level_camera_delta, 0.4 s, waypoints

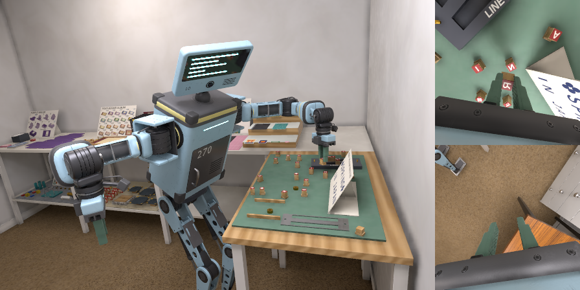R -355 421 693, 1 100 0, 34 0 -94, 36. L 446 530 1347, -3 100 -7, 36 -5 -93, 19. Base. Camera 633, -3 29 96, 99 11 0

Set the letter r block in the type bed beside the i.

R500499500500500500500 L584502596493551496481 B500500500
